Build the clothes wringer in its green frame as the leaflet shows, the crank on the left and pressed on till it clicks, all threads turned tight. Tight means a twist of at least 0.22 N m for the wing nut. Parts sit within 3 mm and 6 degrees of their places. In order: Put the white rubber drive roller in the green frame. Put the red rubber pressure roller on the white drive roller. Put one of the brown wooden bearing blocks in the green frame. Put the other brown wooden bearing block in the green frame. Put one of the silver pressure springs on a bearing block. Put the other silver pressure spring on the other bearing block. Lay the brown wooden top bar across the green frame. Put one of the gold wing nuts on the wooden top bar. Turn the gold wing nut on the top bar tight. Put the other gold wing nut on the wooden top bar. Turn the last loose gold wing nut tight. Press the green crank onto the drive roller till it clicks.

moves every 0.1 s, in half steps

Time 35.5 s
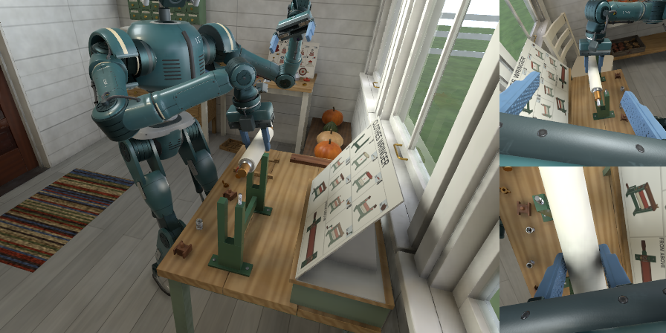C530 R509592424525596514594480471043e425563407 L533531487475543413418538542110e545574570

R463514448
R481522473
R495514493
R498504499
hold
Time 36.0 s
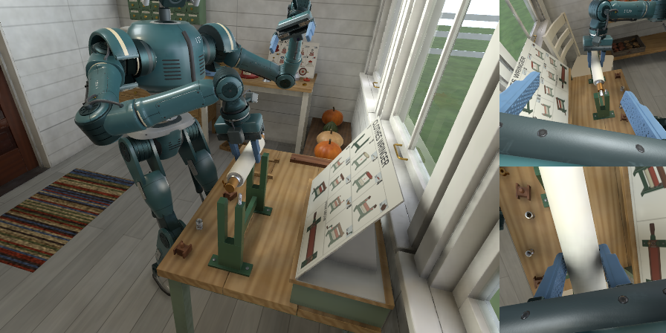C530 R504596416525596514594480471043e419564405 L533531487475543413418538542110e545574570

hold
hold
hold
R499494502
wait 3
R499514502501500498500
R499532504504500498500
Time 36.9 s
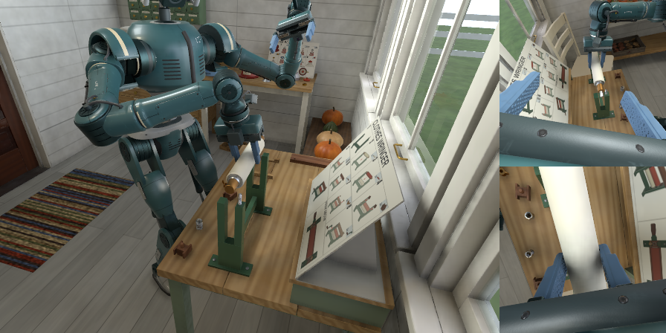C530 R504598417525596515594480471043e418565405 L533531487475543413418538542110e545574570

R499544504
R502546501
R500552500
R500558500
R500568500
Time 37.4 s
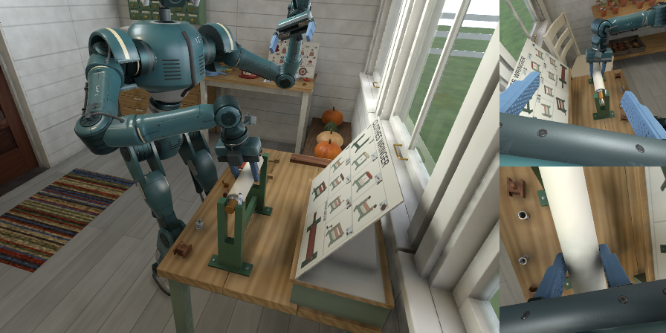C530 R504611417525595516594480471043e416571406 L533531487475543413418538542110e545574570

R502576501
R502582501
R501578498
R501564498
R503546500
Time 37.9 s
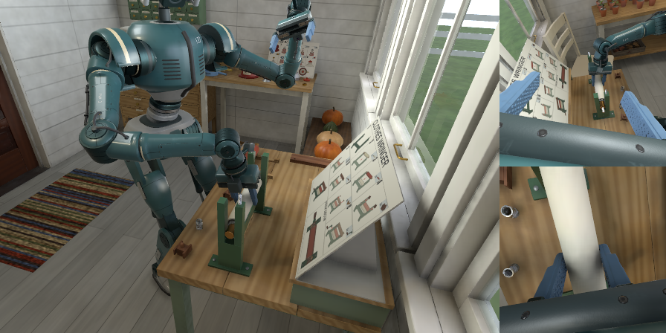C530 R504633417525595516594480471044e415579409 L533531487475543413418538542110e545574570

R503532500
R502522501
R502512501
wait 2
R500496500
hold
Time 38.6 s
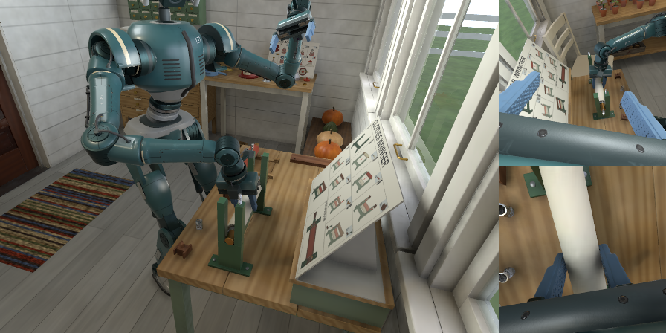C530 R504637417525596516594480471043e415581410 L533531487475543413418538542110e545574570

hold
hold
R500500500500500500510
R500500500500500500507
hold
hold
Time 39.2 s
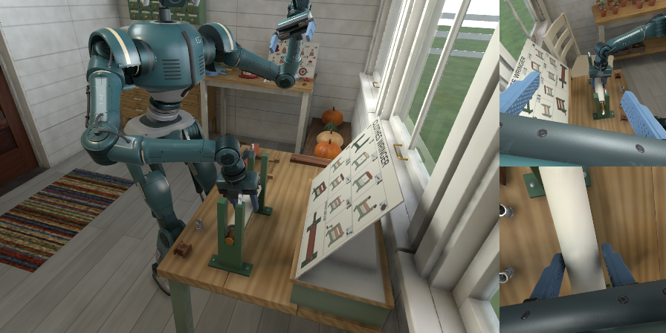C530 R504637417525595516594480471050e415581410 L533531487475543413418538542110e545574570

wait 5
R501502498
hold
R500500500
hold
R500498500
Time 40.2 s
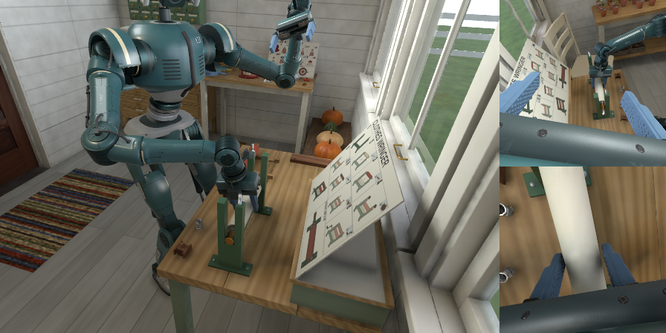C530 R504637417525595516594480471050e415581410 L533531487475543413418538542110e545574570

R497486497 L501512514500496503500
R491468495 L503528531501492506500
R477448499504506498500 L505548554501488508500
R461438506510514498500 L506562570501482511500
R449446517514522496500 L508572582503480513500e434568586
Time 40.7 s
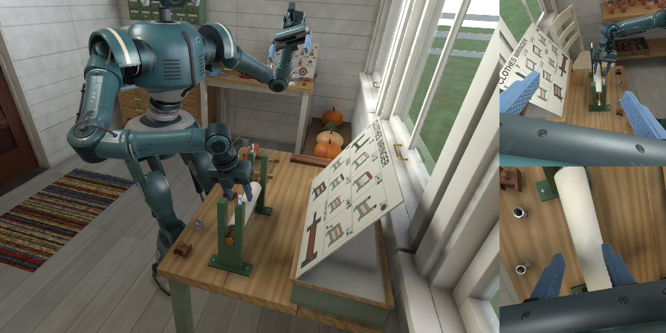C530 R498626417528594518591480464050e409578407 L534542499482542411411532533110e539582583

R446460528518526494500 L508576584503480513500e422576568
R445474532519528495500 L508578582501480514500e411580551
R446484531521528497500 L508578582501480514500e404578537
R448494532522530495500 L509576583504480514500e401572525
R448504532522530495500 L508578584504480514500
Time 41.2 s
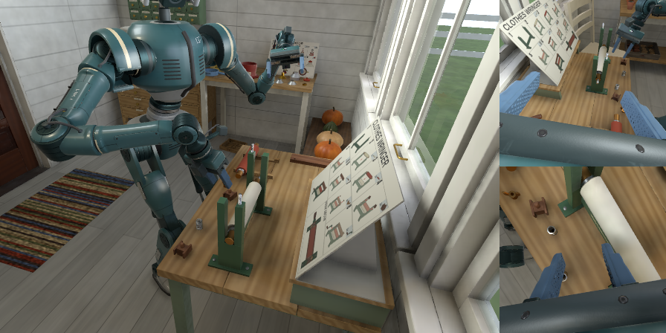C530 R484621426539589525577484438050e390577406 L537562521494542409403520516110e516602596

R446514533521530494500 L508578584504478514500
R448520532521528494500 L508578584503478515500e391536531
R448528532521528494500 L508578584501480514500e392522533
R449532530521530494500 L508578584503480513500e395512530
R450536529519528495500 L508576584503480513500e399502528
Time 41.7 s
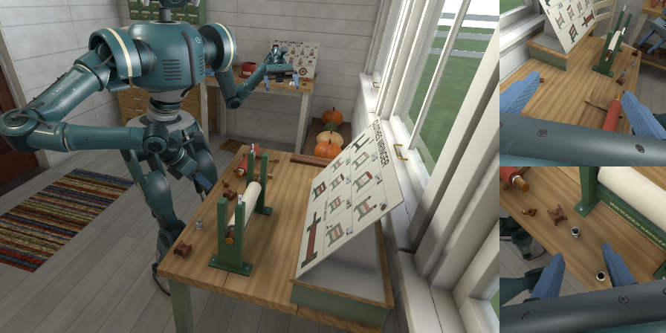C530 R471626434550582528558492419050e369574410 L539580541505543410400509499110e487612603

R453536526519526495500 L508576584504480514500e409498518
R462532521515522497500 L509578586503478515500
R476522514510514498500 L509578583501478514500e431496505
R488512508505506497500 L506578583501480514500e434482520
R495504503503502500500 L508576584504480514500e446482518
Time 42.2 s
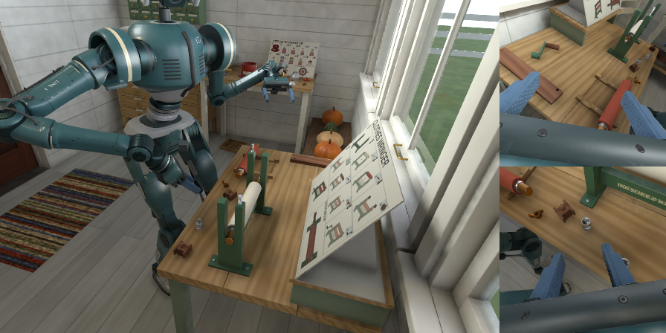C530 R463633439558576529544500410050e360569414 L542602566517546413402495478110e466610607

L508576584504478514500e461490506
L508576584503478513500
L506578583501480514500
R500500500 L508576584501480514500
L508576584504478514500
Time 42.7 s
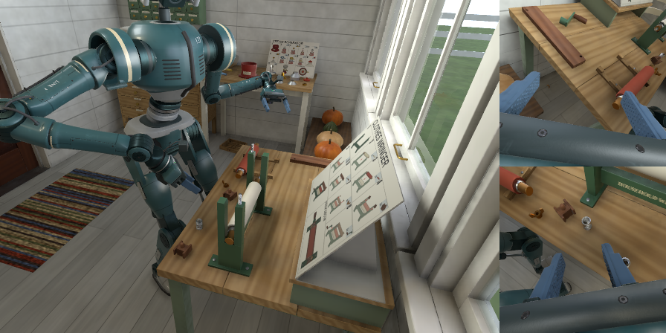C530 R463633439558577529544500410050e360569414 L544620586527550417409485462110e459608608

L507576586504478514500
L506576583503480513500
L508576584503480513500
L508574582503480513500
L506570578503480513500e525496510
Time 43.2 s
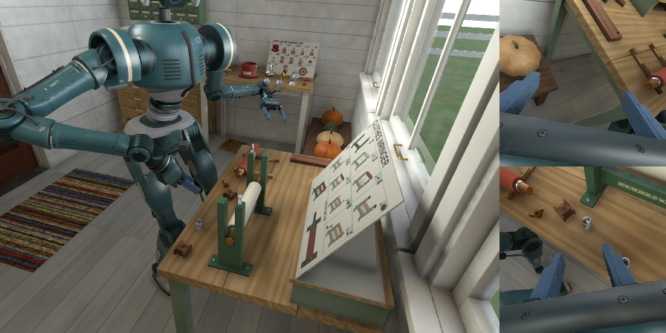C530 R463633439558577529544500410050e360569414 L546642611536555425421475444110e462606612

L504556561502484510500e525498508
L504538542502488507500e519498505
L502520523502494504500
hold
L500502500502500501500
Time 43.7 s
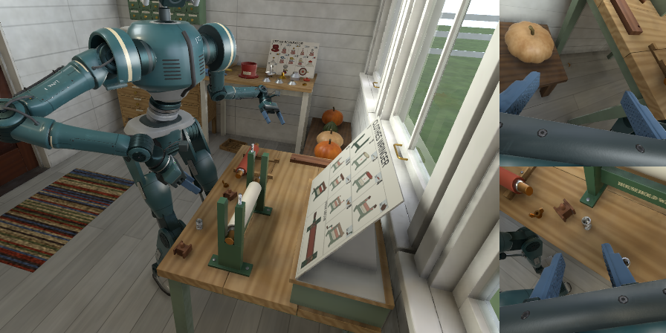C530 R463633439558577529544500410050e360569414 L547649619539558428426472438110e466606613

hold
L498500499500500500460
L494498485503504500460
L485494464504512501460
L477490437509522502460
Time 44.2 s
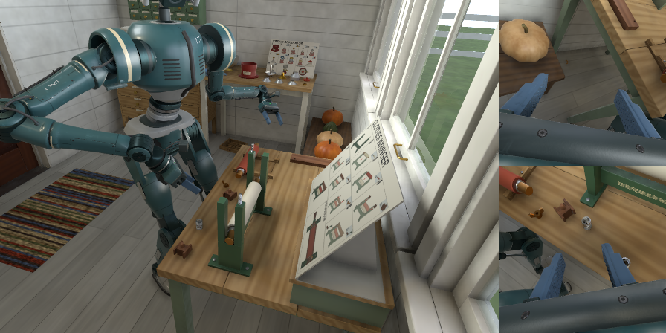C530 R463633439557577529544500410050e360569414 L546648615536559428424473441091e464606613

L468486416512528502462
L463484404513532500500e463506482
L461486400513534500500e467506483
L462488398513534500500e475504487
L461490400514534502500e479500491
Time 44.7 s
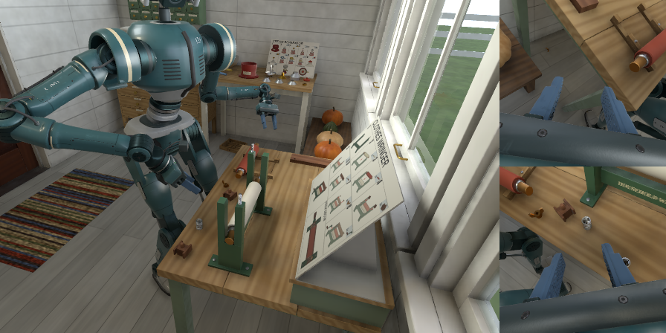C530 R463633439557577529544500410050e360569414 L535645588513569429409479464053e455607609

L461492400514534502500e486500491
L461494400513534500500e495502493
L461496400513534500500e504504495
L461498403514536502500e513506497
L463500404514534502500e522510495
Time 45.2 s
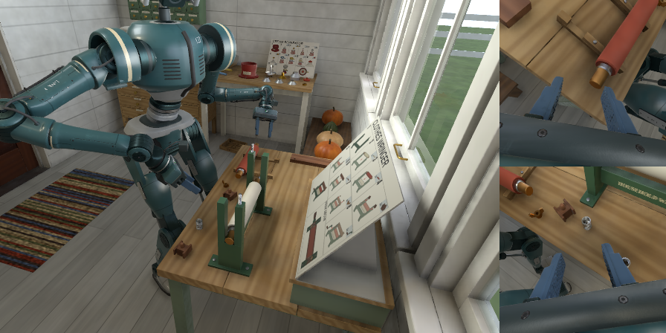C530 R463633439558577529544500410050e360569414 L525644564493577437402482488053e454608607

L462502401513534503500e531514494
L462502401513534503500e540518489
L463504404513534500500
L466506407513532500500e565510500
L468506413513530500500e575510497
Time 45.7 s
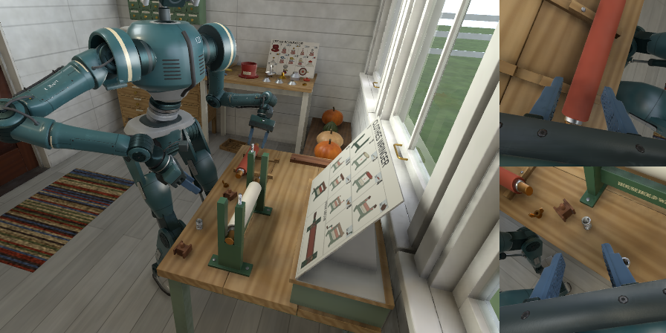C530 R463633439558577529544500410050e360569414 L513645537474585454404480518053e466611605

L475506433510524500500
L482504453506518502500e547508487
L490502474502510501500e529500496
hold
hold
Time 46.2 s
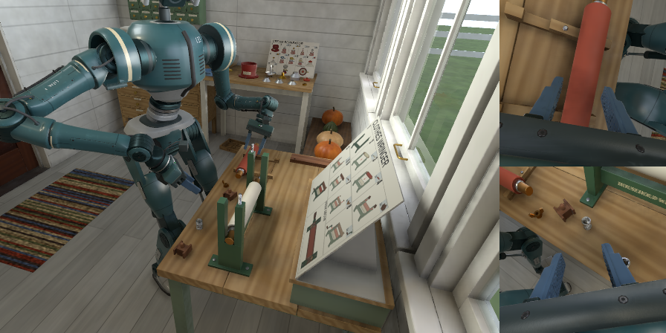C530 R463633439558577529544500410050e360569414 L510646528469587461406479528053e477613603

hold
L492516494
L484534484
L483540480
L486536483
